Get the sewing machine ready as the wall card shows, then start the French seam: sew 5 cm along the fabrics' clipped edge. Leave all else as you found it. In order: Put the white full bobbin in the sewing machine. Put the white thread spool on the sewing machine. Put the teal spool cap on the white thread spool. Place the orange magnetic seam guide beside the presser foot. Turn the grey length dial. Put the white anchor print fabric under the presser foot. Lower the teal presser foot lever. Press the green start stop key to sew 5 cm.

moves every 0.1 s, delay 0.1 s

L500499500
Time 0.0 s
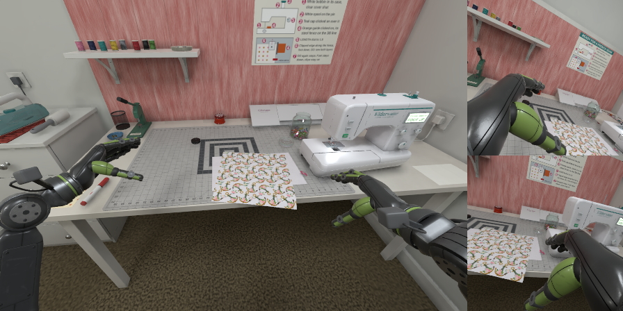C535 R563585326466580549526458587096t515488623i521606624m504606625r487607622l472604602e614607239 L433570350584530545532541415096t515512623i521394624m504394625r487393622l472396602e403622255 E508535

R500497500 L500497500
R500492500e500492500 L500492500e500492500
R500485500e500484499 L500485500e501485499
R501478500e500479500 L501478500e500479500
R501474500e501477503 L501474500e498477502
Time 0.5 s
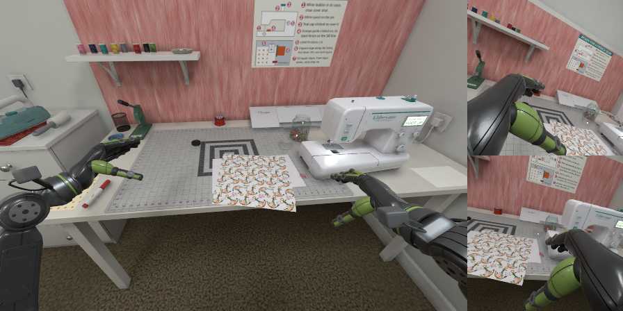C535 R563585326466580549526458587096t515488623i521606624m504606625r487607622l472604602e614608240 L433570350584530545532541415096t515512623i521394624m504394625r487393622l472396602e403623255 E508535

R500475500e501477503 L500474500e498477502
R500477500e501478502 L500477500e499479501
R500479500e500480500 L500479499e500480500
R500480499e499481499 L500480499e501481499
R500480499e500480499 L500480500e501480499
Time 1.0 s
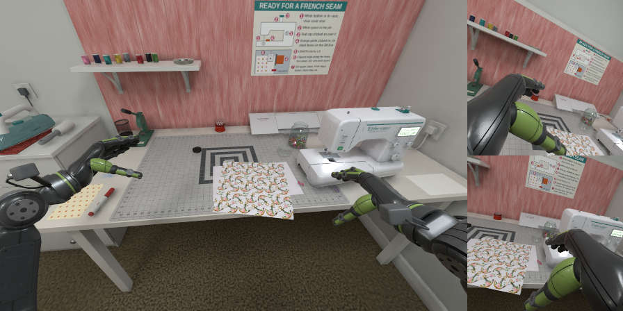C535 R563584326466580549526458587096t515488623i521606624m504606625r487607622l472604602e614607241 L433568350584530545532541414096t515512623i521394624m504394625r487393622l472396602e402622256 E508535

R501479500e500479500 L501479500e500480500
R501479500e500480500 L501479499e500480500
R500481500e499481499 L500480499e501481499
R500485499e499483495 L500485500e503482497
R500491499e499489495 L500492500e503489497
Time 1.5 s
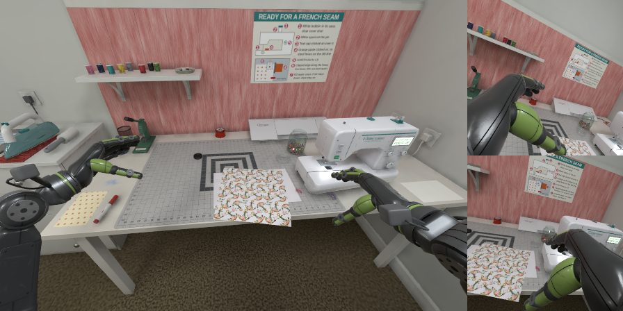C535 R563584326466580549526458587096t515488623i521606624m504606625r487607622l472604602e614608241 L433569350584530545532541415096t515512623i521394624m504394625r487393622l472396602e403623256 E508535

hold
L500499499
hold
hold
hold
R502499500
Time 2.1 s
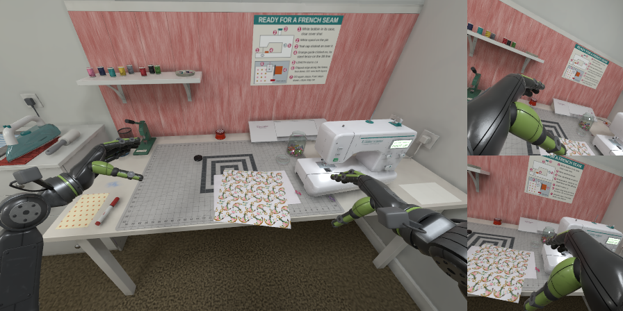C535 R563585326466580549526458587096t515488623i521606624m504606625r487607622l472604602e614607239 L433570350584530545532541414096t515512623i521394624m504394625r487393622l472396602e403622255 E508535

R506501501500502502500
R513504502499506506500
R521507503498509509500
R531510504498512512500
R540513503498516514500e495508475
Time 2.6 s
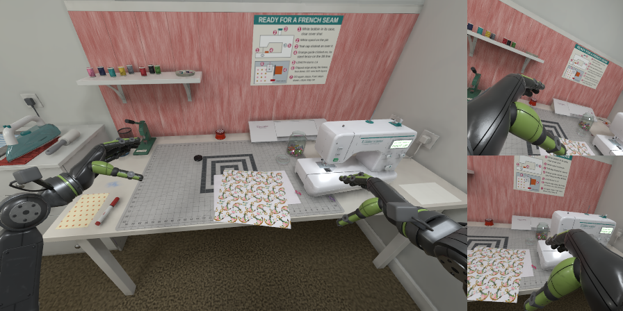C535 R570588327463578551539464584096t515488623i521606624m504606625r487607622l472604602e613609236 L433570350584530545532541414096t515512623i521394624m504394625r487393622l472396602e404622255 E508535

R549517500498519515500e495507470
R557521496498521515500e494507466
R563525490498523515500e493506464
R568526482498525514500e493503462
R569525475499525512500e492500462
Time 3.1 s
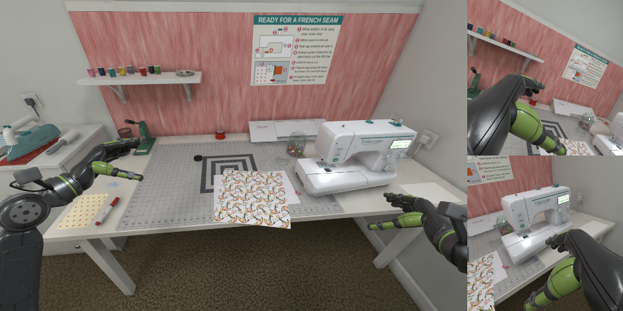C535 R600599325464569563577484562096t515488623i521606624m504606625r487607622l472604602e609613219 L433570350584530545532541414096t515512623i521394624m504394625r487393622l472396602e403622255 E508535

R568523470499524510500e492497463
R564520466500523508500e493494466
R557516465500521506500e494493469
R548512467500518504500e495493475
R538508471500514502500e495493480
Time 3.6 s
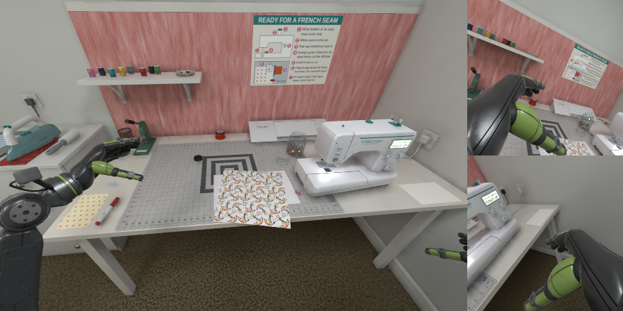C535 R636610308482564574597498525096t515488623i521606624m504606625r487607622l472604602e605611199 L433570350584530545531541415096t515512623i521394624m504394625r487393622l472396602e403622255 E508535

R527505478500510501500e496494485
R515502487500506501500e498497492
R505500495e500499498
hold
hold
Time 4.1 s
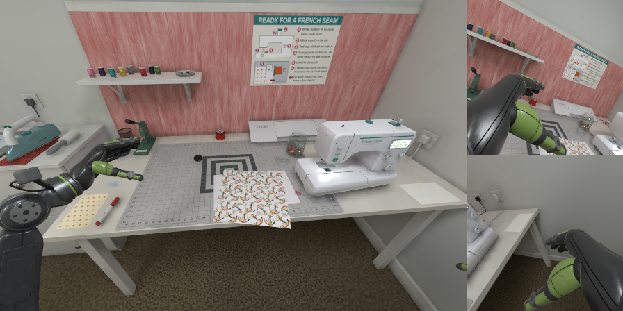C535 R647612300491564576599501512096t515488623i521606624m504606625r487607622l472604602e604608192 L433570350584530545532541415096t515512623i521394624m504394625r487393622l472396602e403622255 E508535

hold
R500500501
hold
L499504501498497500500
L499509502496494499500
L498514503494490499500
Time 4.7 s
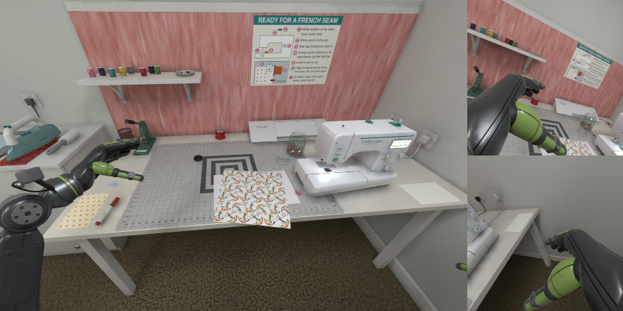C535 R647613300491564576599500512096t515488623i521606624m504606625r487607622l472604602e604608192 L433571350583531547534539415096t515512623i521394624m504394625r487393622l472396602e404622255 E508535

L497519504492486499500
L498521504492485499500
L498521504492485499500
L497521504491485499500
L496521505491485499500
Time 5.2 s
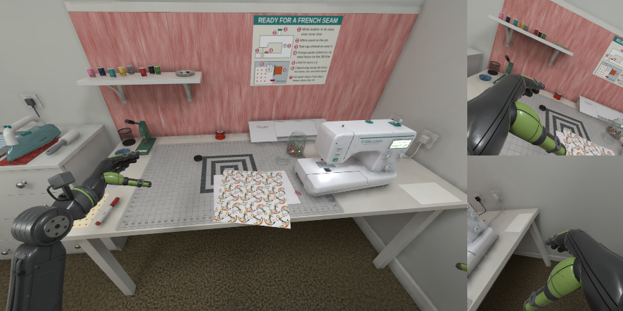C535 R647613300491564576599500512096t515488623i521606624m504606625r487607622l472604602e604608192 L431583353569537562557526422096t515512623i521394624m504394625r487393622l472396602e412628251 E508535

L497521505491485499500
R499499500 L497521505491484499500
L497520505491484499500
L497521506491485499500e518504505
L497521506491485499500e508501504
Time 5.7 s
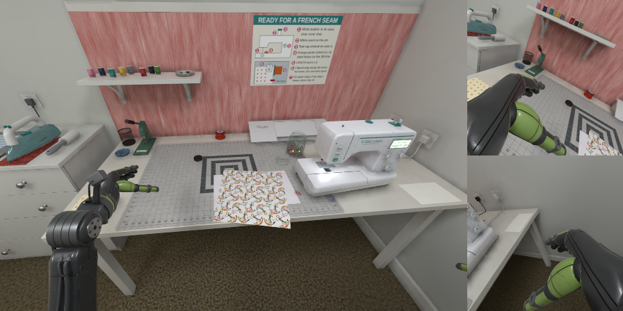C535 R646613300491564576599500512096t515488623i521606624m504606625r487607622l472604602e604608192 L429595356550547573578512439096t515512623i521394624m504394625r487393622l472396602e426633253 E508535

L496521505491485499500e505500505
L496521505491485499500e504500507
L497521506491485499500e503499510
L498517505492488499500e501499509
L498512504495491500500e500498507
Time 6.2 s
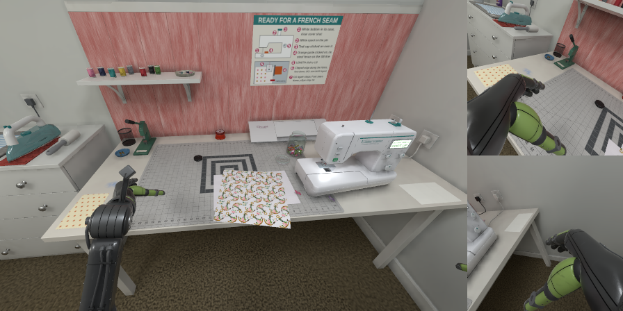C535 R646613300491564576599500512096t515488623i521606624m504606625r487607622l472604602e604608192 L427607359530559575593501462096t515512623i521394624m504394625r487393622l472396602e429633257 E508535

L498507502497495500500
hold
hold
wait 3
L498499501
hold
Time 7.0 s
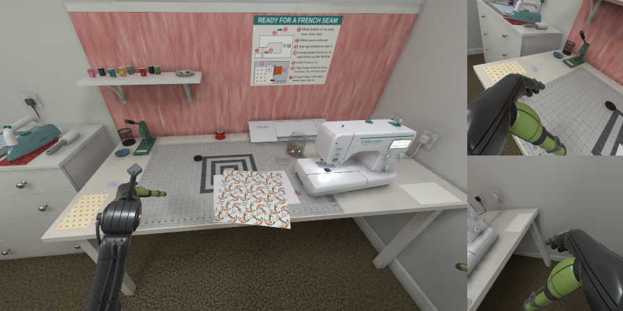C535 R646613300491564576599500512096t515488623i521606624m504606625r487607622l472604602e604608192 L426610359525562575595500468096t515512623i521394624m504394625r487393622l472396602e430632258 E508535

L499500500
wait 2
B500499501
B501496502
B502490505
R501500501500501500500 B503484509
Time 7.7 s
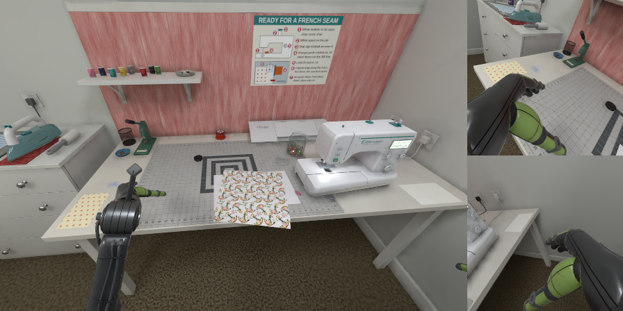C535 R647613300491564576599500512096t515488623i521606624m504606625r487607622l472604602e604608192 L426610359525562575595500468096t515512623i521394624m504394625r487393622l472396602e430632259 E508535

B505479512
R502501500500500500500 B506474514
B507469517
B508464520
B509460523
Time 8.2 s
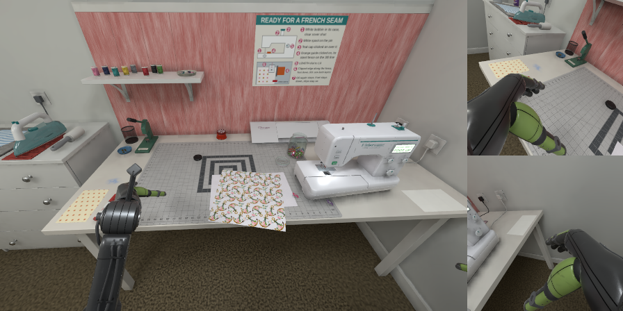C535 R647613300492564576599500511096t515488623i521606624m504606625r487607622l472604602e604609192 L426610359525562575595500468096t515512623i521394624m504394625r487393622l472396602e430632259 E508535

B510456525
B511452527
B512448529
B512445531
B513443532
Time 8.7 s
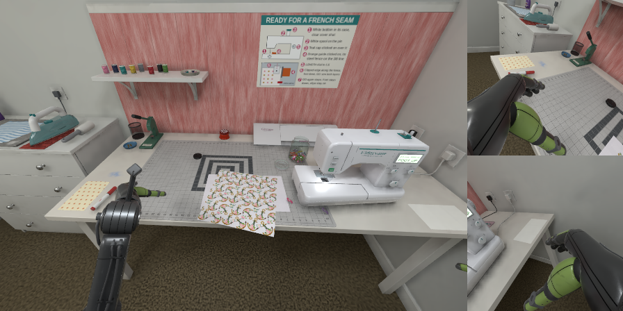C535 R647613300492564576599500511096t515488623i521606624m504606625r487607622l472604602e604609192 L426610359525561575595500468096t515512623i521394624m504394625r487393622l472396602e430632259 E508535

B514441533
B514439534
B515437535
B515436536
B515435537
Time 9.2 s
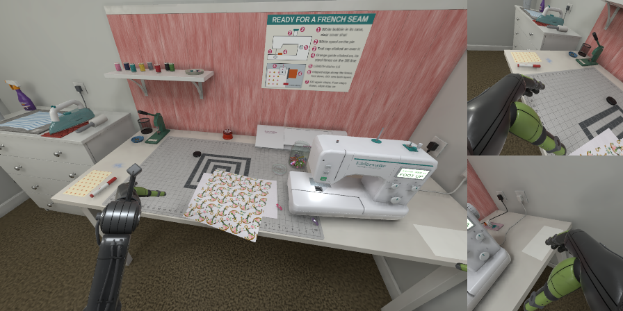C535 R647613300491564576599500511096t515488623i521606624m504606625r487607622l472604602e604609192 L426610359525561575595500468096t515512623i521394624m504394625r487393622l472396602e430632259 E508535

B515436536
B516436536
B515437536
B515438535
B514440534
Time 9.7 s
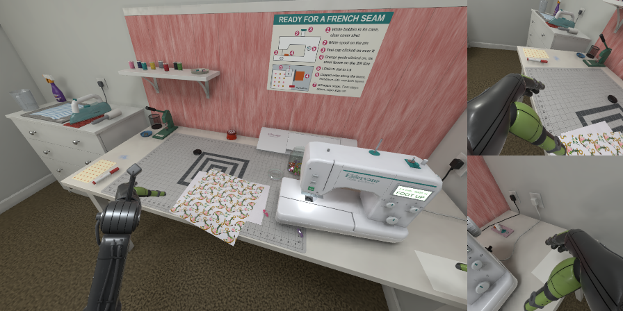C535 R646613300491564576599500511096t515488623i521606624m504606625r487607622l472604602e603609192 L426609359525562575595500468096t515512623i521394624m504394625r487393622l472396602e429632259 E508535

B513442532
B513445531
B512448529
B511452527
B510455525
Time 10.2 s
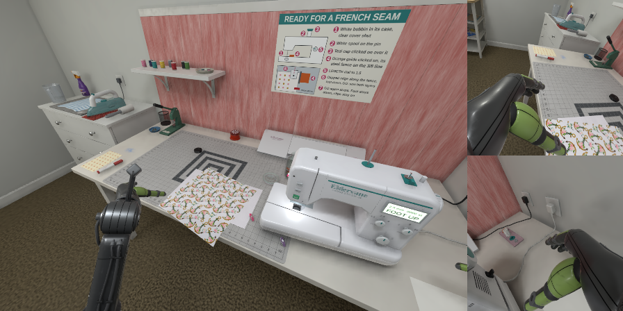C535 R646613300491564576599500511096t515488623i521606624m504606625r487607622l472604602e603609192 L426609359525562575595500468096t515512623i521394624m504394625r487393622l472396602e429632259 E508535

B509459523
B508464520
B507469517
B506473515
B505478512
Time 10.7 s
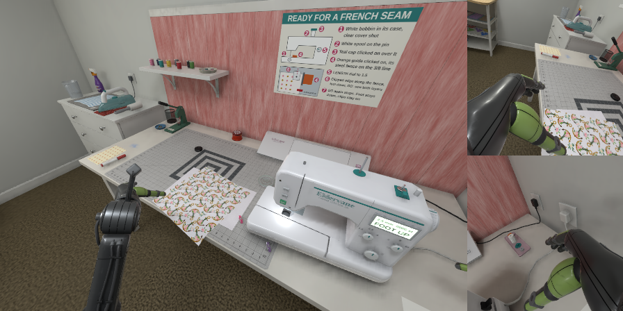C535 R646613300491564576599500511096t515488623i521606624m504606625r487607622l472604602e603609192 L426610359525562575595500468096t515512623i521394624m504394625r487393622l472396602e429632258 E508535

B503484509
B502490506
B501495503
hold
hold
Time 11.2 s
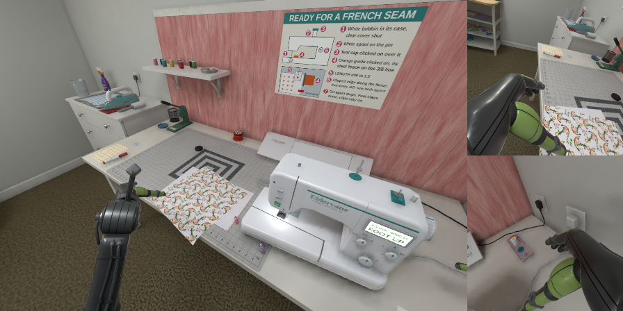C535 R646613300491564576599500511096t515488623i521606624m504606625r487607622l472604602e603609192 L426610359525562575595500468096t515512623i521394624m504394625r487393622l472396602e429632258 E508535

hold
hold
hold
hold
hold
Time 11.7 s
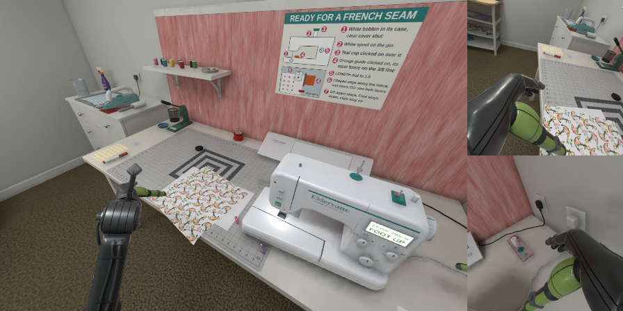C535 R646613300491564576599500511096t515488623i521606624m504606625r487607622l472604602e603609192 L426610359525562575595500468096t515512623i521394624m504394625r487393622l472396602e430632259 E508535

hold
E490502
E466505
E432510
E402515
E383518
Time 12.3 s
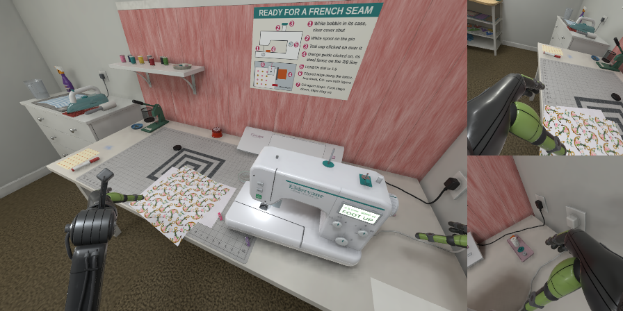C536 R631612325478564573596500529096t515488623i521606624m504606625r487607622l472604602e608608211 L404609344511562578599500486096t515512623i521394624m504394625r487393622l472396602e425632246 E498536

E381519
E396516
E427511
hold
hold
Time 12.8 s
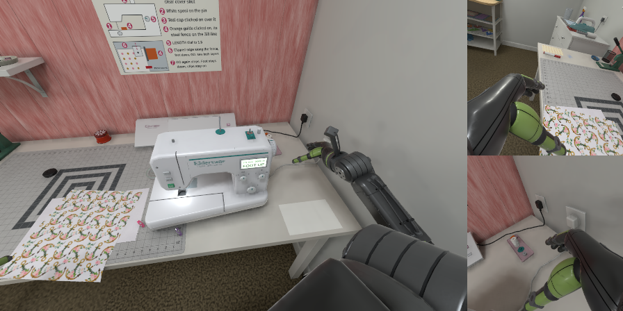C541 R561611381443564551566500575096t515488623i521606624m504606625r487607622l472604602e601606272 L358607278469562572592500540096t515512623i521394624m504394625r487393622l472396602e427630205 E467541

hold
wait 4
Rm500499500
Ri498500500m500485500r500492501l500499501
Ri496500500m500453485r500462496l502480507
Ri495500500m501444465r502437471l505448499
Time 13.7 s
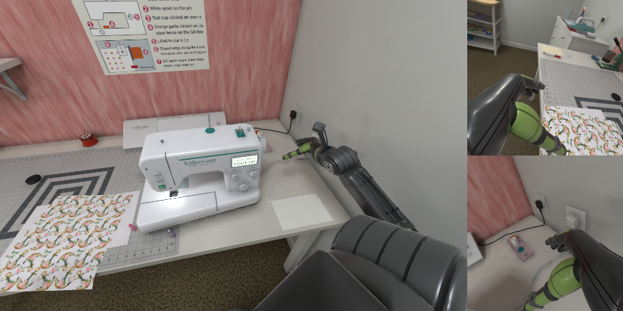C542 R556610383441564549564500577096t515488623i521606624m504603625r487605622l472604602e600606275 L356607273466562571590500543096t515512623i521394624m504394625r487393622l472396602e428630203 E465542

Rm502457453r502445450l507437472
Ri498500500m502481463r502472451l505457452
Rr501495472
Rl500500481
Rr500501497
